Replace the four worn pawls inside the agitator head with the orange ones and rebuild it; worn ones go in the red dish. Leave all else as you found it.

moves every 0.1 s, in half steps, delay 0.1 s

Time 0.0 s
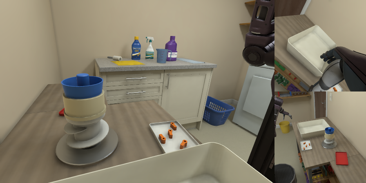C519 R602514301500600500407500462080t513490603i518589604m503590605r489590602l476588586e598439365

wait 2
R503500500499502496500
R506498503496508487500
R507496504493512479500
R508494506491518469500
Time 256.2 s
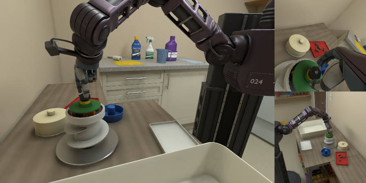C519 R465532349500600500450500587041t512512604i520566605m505566605r491533554l482533548e522459372

R473466513500488500500
R455496523500478500500r500500501
R439520530500472500500l501500501
R434532533500470500500
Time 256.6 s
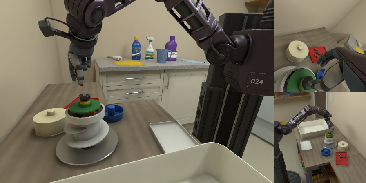C519 R459529353501600500441500581041t512512604i520566605m505566605r491533555l481534549e520460376

R432544534501468501500
R434556533500468503500l500499501
R431566533499468501500
R429570534499470501500
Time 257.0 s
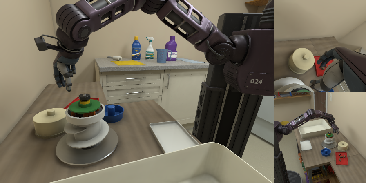C519 R444539359500600500425500566041t512512604i520566605m505566605r492533555l482533550e513470382

R431568533499470501500
R436564530501470501500
R446554526500474503500
R459542521500480503500
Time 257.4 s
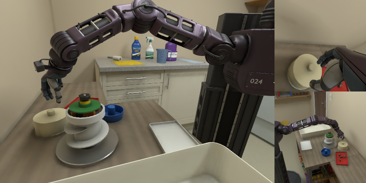C519 R430552366501600501413500549041t512512604i520566605m505566605r492533555l482532551e507486386

R476522513499488501500
R492508506
hold
hold
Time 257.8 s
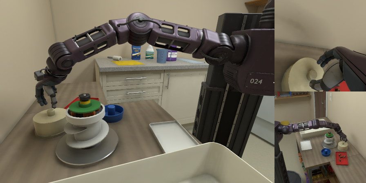C519 R425557368500600500409500542041t512512604i520566605m505566605r492533555l482532551e505491386

hold
R504498501
hold
R504492504
R504492507
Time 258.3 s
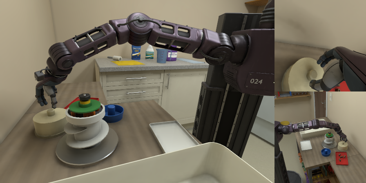C519 R425557368500600500409500542041t512512604i520566605m505566605r492533555l482532551e505490387

R504512507
R504538504
R503546503
R503538500
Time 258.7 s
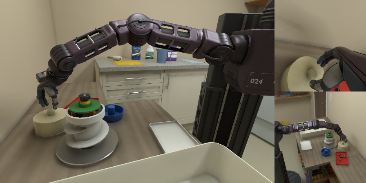C519 R425562369500600500409500542041t512512604i520566605m505566605r492533555l482532551e505494387

R504520501
hold
hold
hold
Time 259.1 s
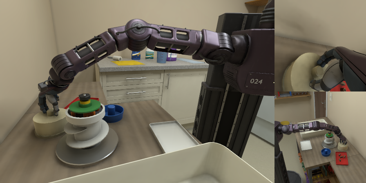C519 R425565369500600500409500542041t512512604i520566605m505566605r492533555l482532551e505495386

hold
R506498500
R507496499
hold
hold
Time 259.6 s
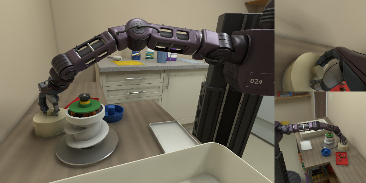C519 R426565369500600500409500543041t512512604i520566605m505566605r492533555l482532551e505495386

R504498501
hold
Rt500505500i500495500m500495500
hold
Ri500495500m500495500
Rt500504500i500495500m500495500
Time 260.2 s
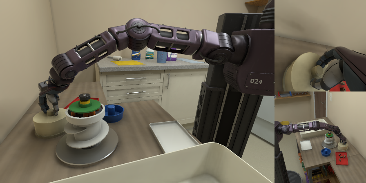C519 R426565369500600500409500542032t512517604i520561605m505561605r492533555l482532551e505495387

Rt500503500i500495500m500495500
Rt500503500i500495500m500495500
Rt500504500i500495500m500494500
Rt500504500i500495500m500494500
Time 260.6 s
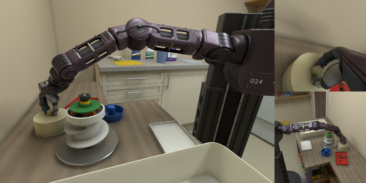C519 R426565369500600500409500542023t512520604i520556606m505556606r492533555l482532551e505495387

Rt500504500i500494500m500494500
Ri500498499m500498499l500500499
Rt501511497i499496498m500496497r500501498l501500498
Rt502519494i499493497m499493496r500500497
R504494501l501501498
